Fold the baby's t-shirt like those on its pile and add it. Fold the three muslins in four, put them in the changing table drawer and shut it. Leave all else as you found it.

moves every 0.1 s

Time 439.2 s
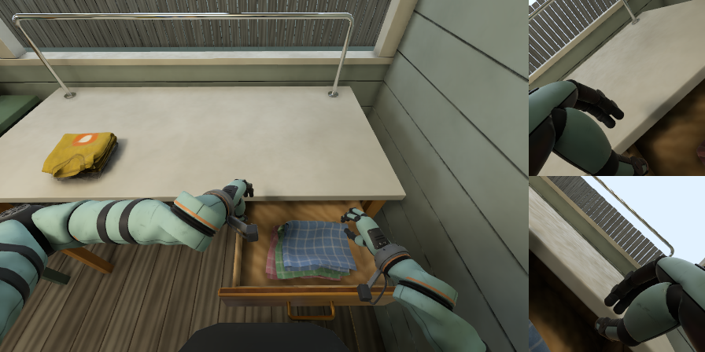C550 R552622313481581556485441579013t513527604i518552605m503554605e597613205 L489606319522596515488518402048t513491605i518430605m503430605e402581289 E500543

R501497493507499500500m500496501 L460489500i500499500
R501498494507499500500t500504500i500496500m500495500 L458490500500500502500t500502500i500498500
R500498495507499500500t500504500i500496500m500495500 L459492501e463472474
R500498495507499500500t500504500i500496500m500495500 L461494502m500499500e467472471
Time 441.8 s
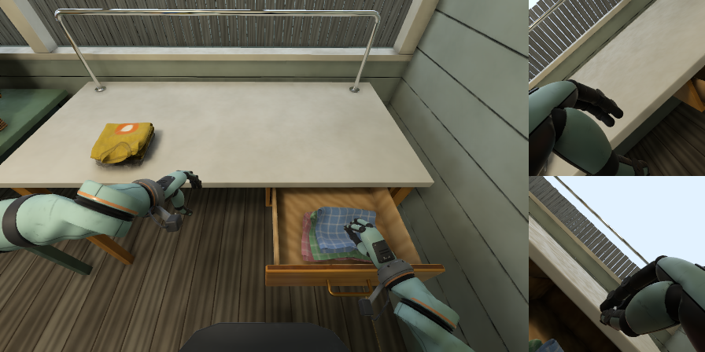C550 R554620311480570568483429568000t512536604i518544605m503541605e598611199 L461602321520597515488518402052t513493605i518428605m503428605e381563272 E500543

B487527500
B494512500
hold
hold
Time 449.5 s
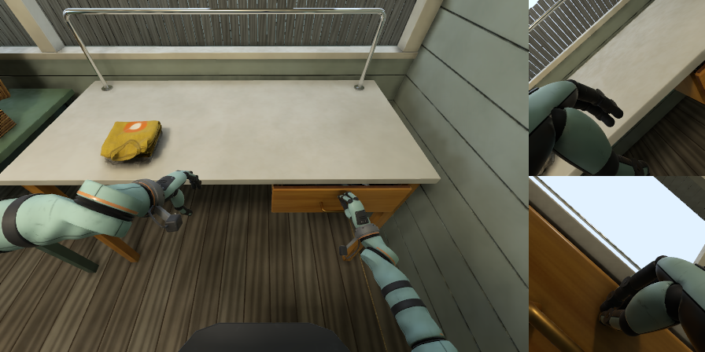C550 R565646351480547586489412546000t513535604i518542605m504539604e582623235 L460602321519597515488518402052t513493605i518428605m503428605e377563270 E500543

R500499506506502501500i499499500
R500499507
R501498508501501500500
R501498509
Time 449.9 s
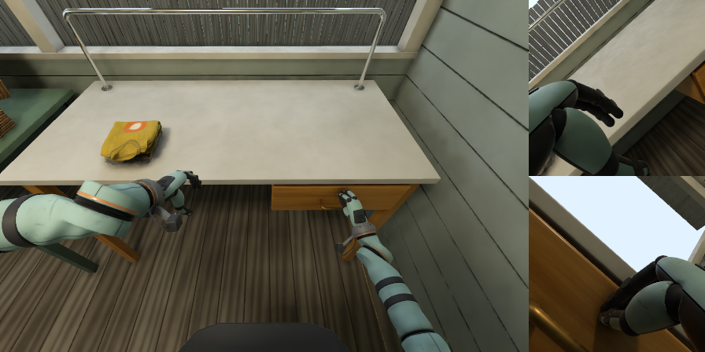C550 R564646353481541589492409540000t512535604i517542605m504539604e579623238 L460602321519597515488518402052t513493605i518428605m503428605e377563270 E500543

R501498509t500504499
R501499508i501500500
R501499507
R501498506t500504498i500501500
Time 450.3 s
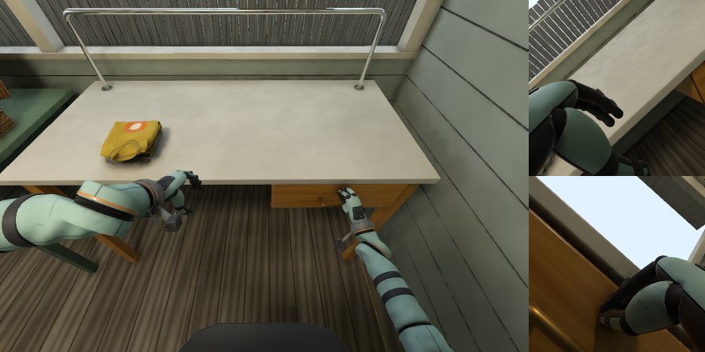C550 R565646356482541589492409540000t512534605i518541605m504539603e579623241 L460602321519597515488518402052t513493605i518428605m503428605e377563270 E500543

hold
Rt500504498
hold
Ri501503501
hold
R501499499
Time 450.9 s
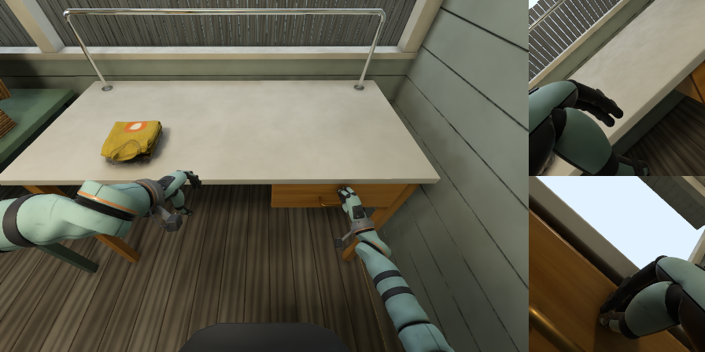C550 R565646357482541589492409540000t512534604i518540604m504537603e579623242 L460602321519597515488518402052t513493605i518428605m503428605e377563271 E500543

R500498493t500504498
R500496485499500500500t500501499i500503501m500504501
R500494477498500500500t499496500i500504501m500505501
R500493474498500499500t499494501i501505501m500507501
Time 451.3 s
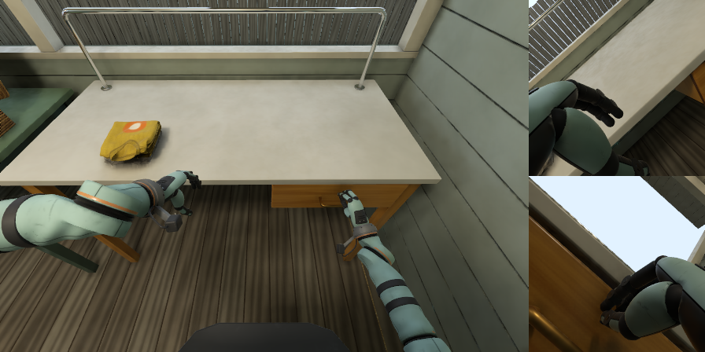C550 R565645351482542589492409542000t512535603i519545605m503541604e580623233 L460602320519597515488517402052t513493605i518428605m503428605e377563269 E500543

R500493475497500499500t499494501i500505500m500506501
R500494479497499500500t500496501m500505500
R500494482498499500500t501497501i499503500m500504500
R500494484497500499500t501497500i499503500m500504500
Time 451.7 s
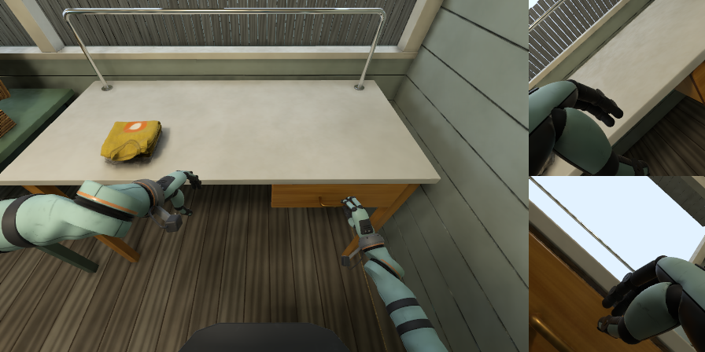C550 R564643341482547586491412546009t512528604i519550605m503549605e582623224 L460602321519597515488517402052t513493605i518428605m503428605e377563270 E500543

R500494486497500499500
R500493487497500500500t500495500i500505500m500505500
R500493488497500500500t500498500i500502500m500502500
R501493489497500499500t500494500i500506500m500507500
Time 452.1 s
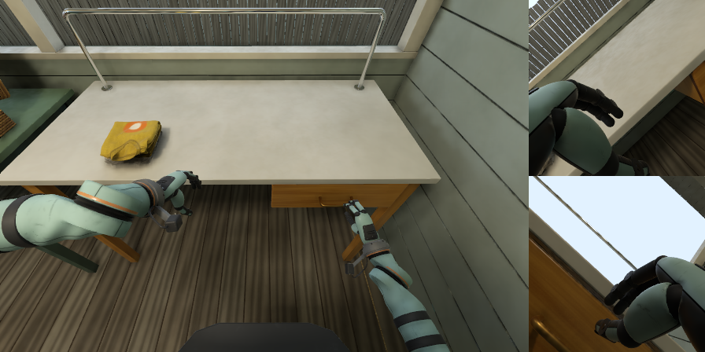C550 R564641335483552584490414551017t512525604i518554605m503554605e584621217 L460602321519597515488517402052t513493605i518428605m503428605e377563270 E500543

R501494490497500499500t501498500i500502500m500502500
R500493491497500500500t501493500i500507500m500507500
R500493490497500500500t500498500i500502500m500502500
R500493490497499499500t500493500i500506500m500507500
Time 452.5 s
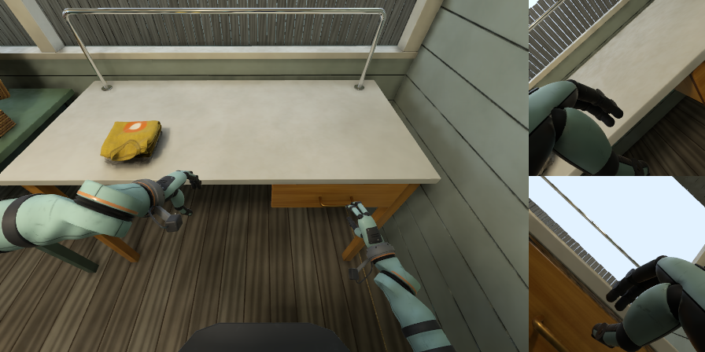C550 R564638331483556581489417555027t513520604i518560605m503560605e586620212 L460602321519597515488517402052t513493605i518428605m503428605e377563270 E500543

R500493491497499499500t500498500i500501500m500502500
R500493491498500499500t500493500i500506500m500506500
R500493490498500500500t500498500i500502500m500501500
R500492490497500500500t500493500i500507500m500506500
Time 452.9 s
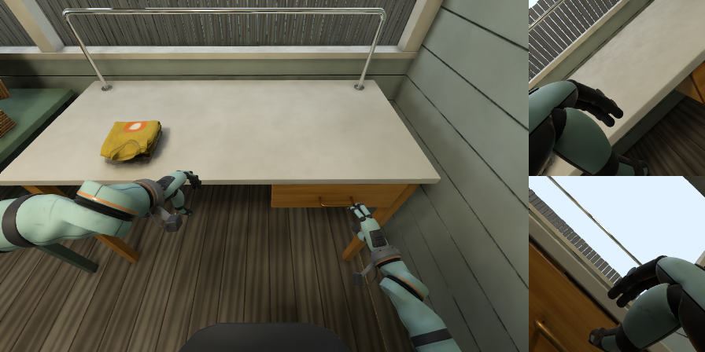C550 R564636327484560578488420559037t513514604i518564606m503565605e588618209 L460602321519597515488517402052t513493605i518428605m503428605e377563270 E500543

R500492490497500499500t500498500i500502500m500501500
R500492490498500499500t500493500i500506500m500506500
R500492491498500500500t500498500i500501500m500502500
R500492491497500500500t500493500i500506500m500507500
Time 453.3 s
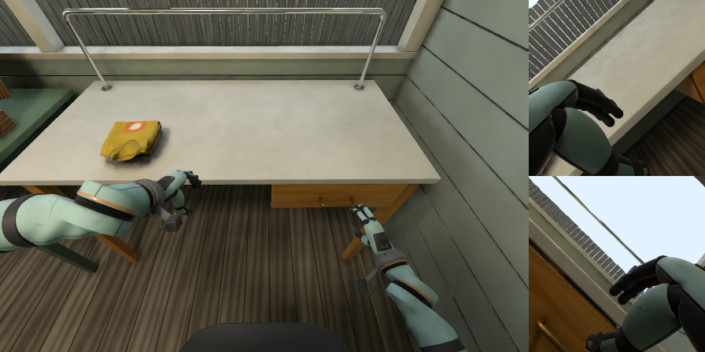C550 R564633323484563576487422562047t512509604i518569606m503569605e590616205 L460602321519597515488517402052t513493605i518428605m503428605e377563270 E500543

R500492491t500498500i500502500m500502500
R500492492498500499500t500493500i500507500m500506500
R500492492t500498500i500503500m500502500
R500494494499500500500t500493500i500507500m500507500
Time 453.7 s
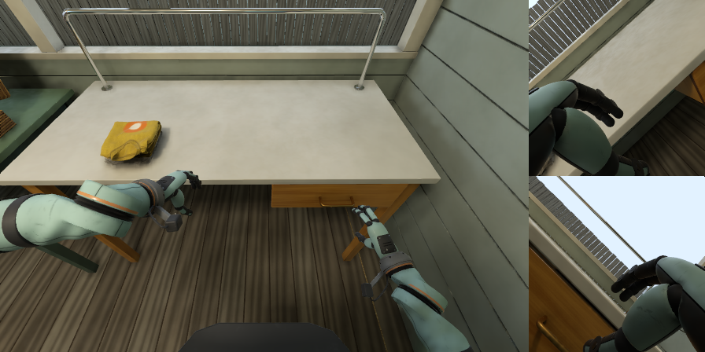C550 R564630320485566574487425565058t512504605i518575606m503574605e592614202 L460602321519597515488517402052t513493605i518428605m503428605e377563270 E500543

R501495496499500500500t500489500i500509500m500511500
Ri500509500
R500498498
hold
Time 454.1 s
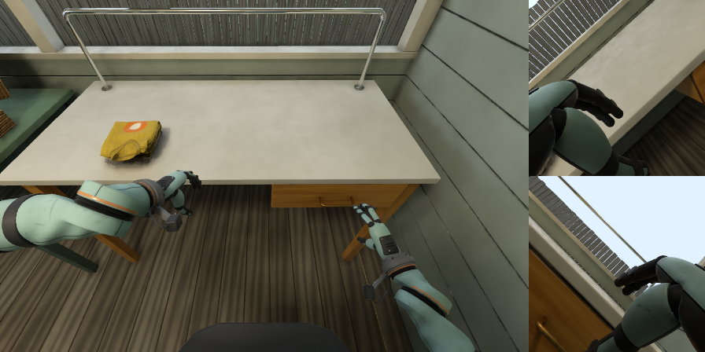C550 R564629319485567573487425565079t512493604i518585606m503585606e593613201 L460602321519597515488517402052t513493605i518428605m503428605e377563270 E500543

hold
hold
hold
hold
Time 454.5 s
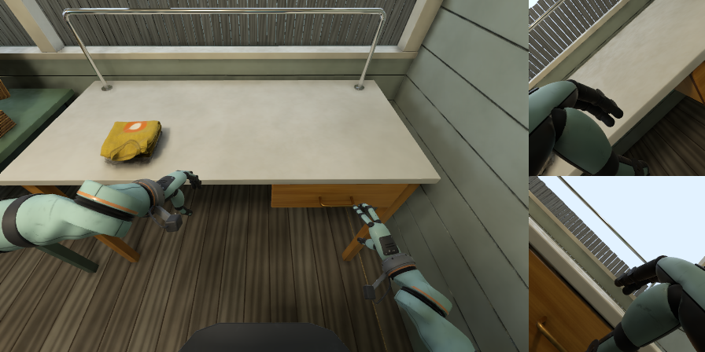C550 R564629318485567573487425565079t512493604i518585606m503585606e593613201 L460602321519597515488517402052t513493605i518428605m503428605e377563270 E500543

hold
hold
hold
hold
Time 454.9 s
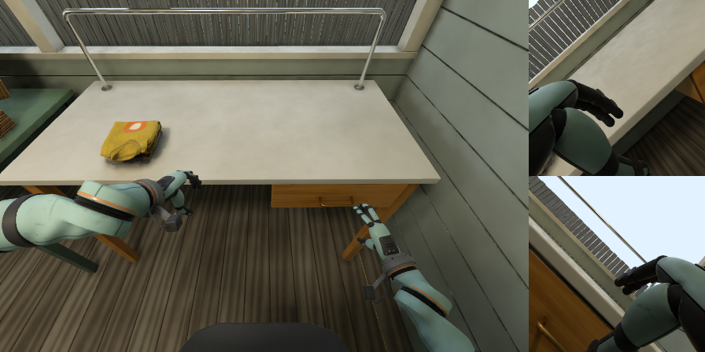C550 R564629318485567573487425565079t512493604i518585606m503585606e593613201 L460602321519597515488517402052t513493605i518428605m503428605e377563270 E500543

done
